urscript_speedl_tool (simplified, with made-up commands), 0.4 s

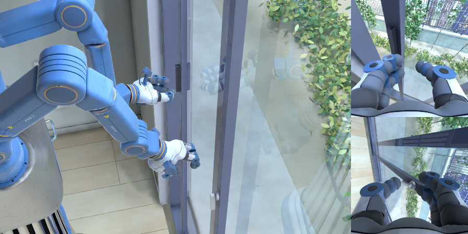R 3 1240 926, 55 81 22, 78 -59 22, 29, tips 0 -27 116, 15 25 117, -15 25 117. L -49 1299 1271, 82 34 47, 54 -13 -83, 21, tips 0 23 116, 15 -21 118, -15 -21 118. Camera 2367, -1 75 66, 100 1 0

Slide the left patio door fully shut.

right: speedl(in_tool([0.017, -0.009, 0.029, -0.16, -0.01, 0.36]), a=5)
right: rq_move(188)
right: set_thumb([0.000, 0.000, 0.000])
right: set_index([0.000, 0.000, 0.000])
right: set_middle([0.000, 0.000, 0.000])
left: speedl(in_tool([-0.017, 0.005, 0.004, 0.21, 0.31, 0.23]), a=5)
left: rq_move(208)
left: set_thumb([0.000, 0.000, 0.000])
left: set_index([0.000, 0.000, 0.000])
left: set_middle([0.000, 0.000, 0.000])
